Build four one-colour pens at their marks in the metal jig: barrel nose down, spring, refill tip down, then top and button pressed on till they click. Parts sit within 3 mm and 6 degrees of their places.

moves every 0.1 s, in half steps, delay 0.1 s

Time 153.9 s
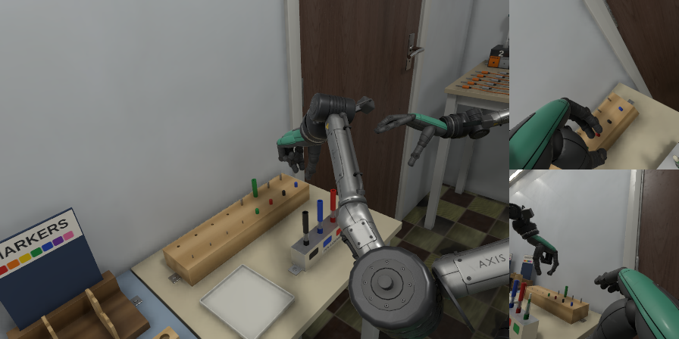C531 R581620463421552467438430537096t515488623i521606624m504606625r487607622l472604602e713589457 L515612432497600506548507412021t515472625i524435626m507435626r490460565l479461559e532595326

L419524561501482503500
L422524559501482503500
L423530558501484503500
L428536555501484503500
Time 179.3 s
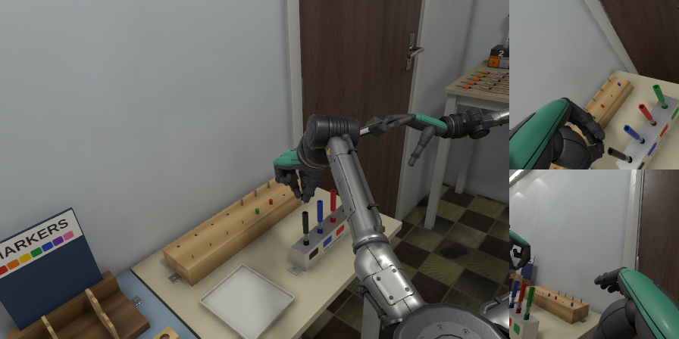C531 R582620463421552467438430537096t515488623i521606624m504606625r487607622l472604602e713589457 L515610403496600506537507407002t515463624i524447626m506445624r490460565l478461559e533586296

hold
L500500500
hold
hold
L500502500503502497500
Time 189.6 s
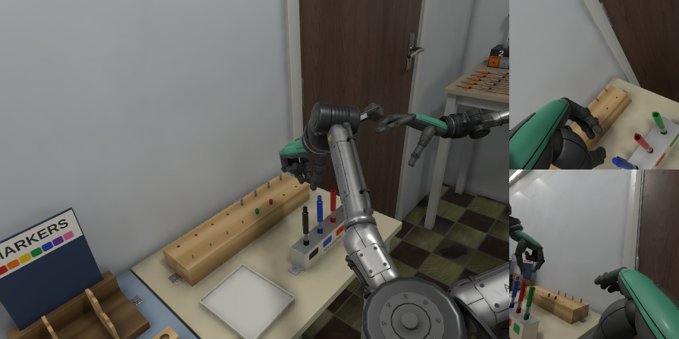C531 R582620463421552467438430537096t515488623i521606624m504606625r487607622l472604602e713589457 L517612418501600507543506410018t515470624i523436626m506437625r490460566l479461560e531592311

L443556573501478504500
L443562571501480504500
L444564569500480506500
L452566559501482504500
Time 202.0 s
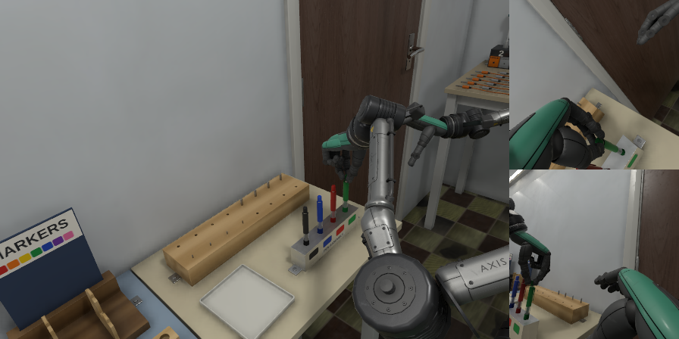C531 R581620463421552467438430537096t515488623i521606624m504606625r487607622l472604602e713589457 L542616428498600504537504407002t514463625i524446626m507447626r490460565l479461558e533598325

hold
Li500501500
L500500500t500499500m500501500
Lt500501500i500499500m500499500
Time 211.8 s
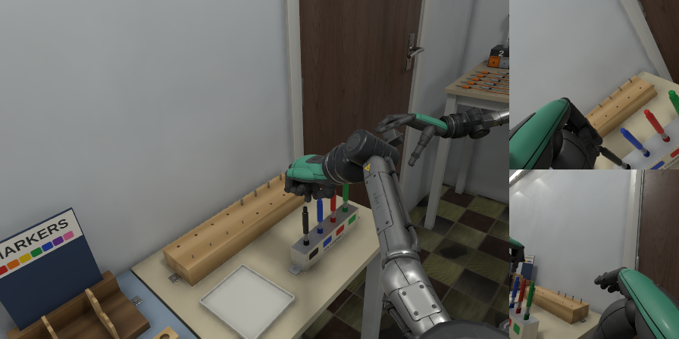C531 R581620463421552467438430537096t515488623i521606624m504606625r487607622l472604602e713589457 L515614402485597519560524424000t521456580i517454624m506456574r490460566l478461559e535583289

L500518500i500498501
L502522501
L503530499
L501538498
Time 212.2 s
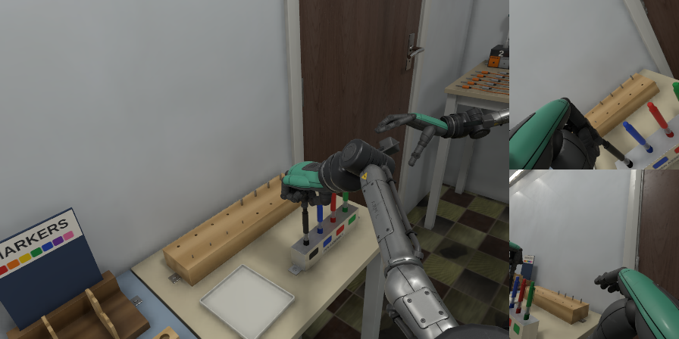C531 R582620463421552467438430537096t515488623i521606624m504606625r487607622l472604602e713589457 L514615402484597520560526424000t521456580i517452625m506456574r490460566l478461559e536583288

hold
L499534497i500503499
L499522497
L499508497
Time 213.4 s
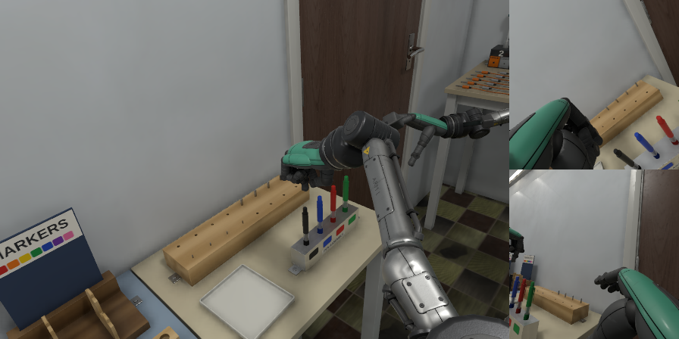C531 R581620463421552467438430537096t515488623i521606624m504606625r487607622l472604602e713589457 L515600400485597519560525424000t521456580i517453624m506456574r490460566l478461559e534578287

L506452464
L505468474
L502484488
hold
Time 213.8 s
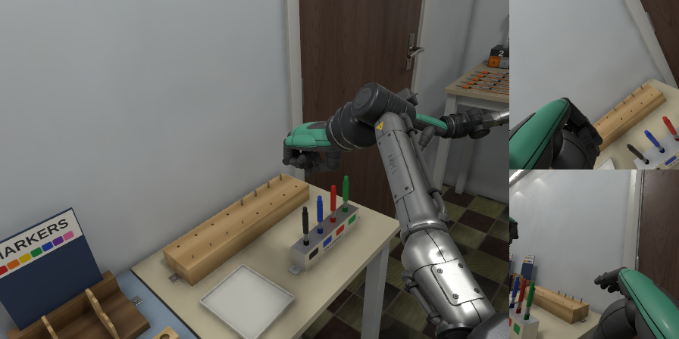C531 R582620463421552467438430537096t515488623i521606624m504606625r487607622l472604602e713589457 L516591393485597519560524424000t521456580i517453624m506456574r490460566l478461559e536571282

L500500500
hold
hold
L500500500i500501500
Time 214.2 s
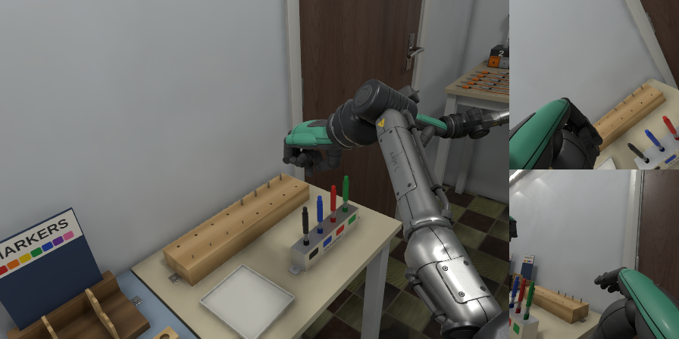C531 R581620463421552467438430537096t515488623i521606624m504606625r487607622l472604602e713589457 L516590393485597519560524424000t521456580i517453624m506456574r490460566l478461559e536570282

Lt500500508i499493502m500500504
Lt498508529i500473505m499496522
Lt496533543i502460504m499477542l501500500
Lt495551533i504454498m500446543
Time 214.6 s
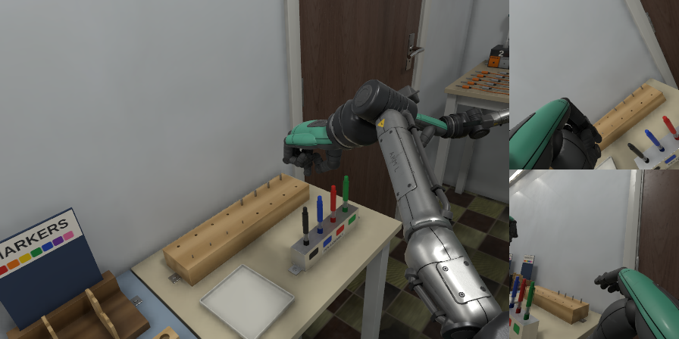C531 R581620463421552467438430537096t515488623i521606624m504606625r487607622l472604602e713589457 L516591393485597519560524424000t520459600i517435628m505455589r490460566l478461559e536570282

Lt496545514i503470496m501448527
Lt498527500i503480496m501462508
Lt499511498i504490497m501483500
hold
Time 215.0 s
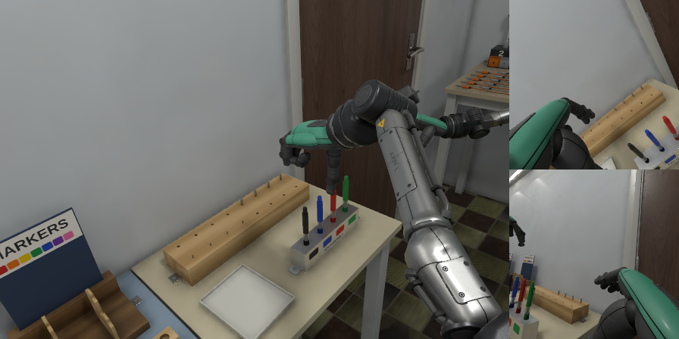C531 R581620463421552467438430537096t515488623i521606624m504606625r487607622l472604602e713589457 L516591393485597519560524424092t515507624i520399626m506401626r490460566l478461559e536570282

hold
hold
hold
hold
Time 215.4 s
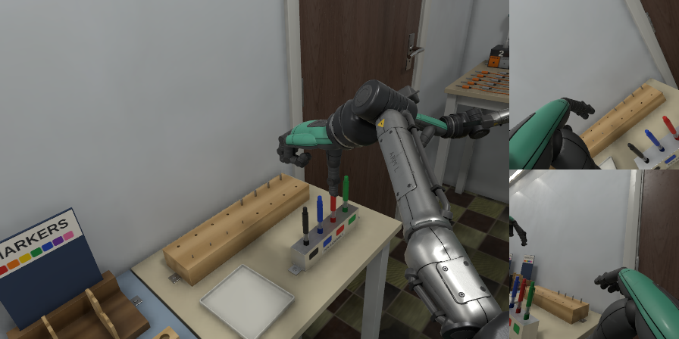C531 R581620463421552467438430537096t515488623i521606624m504606625r487607622l472604602e713589457 L516591393485597519560524424096t515512623i524394624m506394625r490460566l478461559e536570282

hold
hold
hold
hold
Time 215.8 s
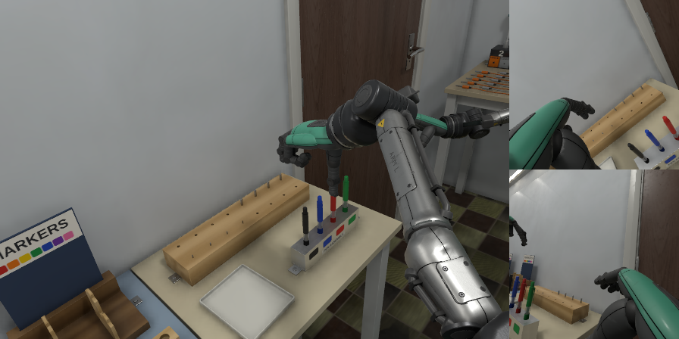C531 R581620463421552467438430537096t515488623i521606624m504606625r487607622l472604602e713589457 L516591393485597519560524424096t515512623i524394624m506394625r490460566l478461559e536570282

hold
hold
hold
hold
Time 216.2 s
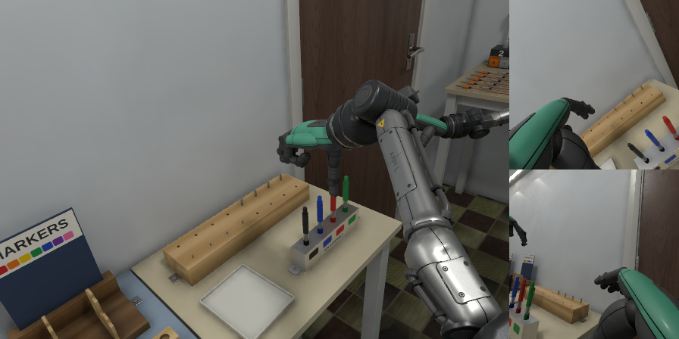C531 R581620463421552467438430537096t515488623i521606624m504606625r487607622l472604602e713589457 L516591393485597519560524424096t515512623i524394624m506394625r490460566l478461559e536570282

done
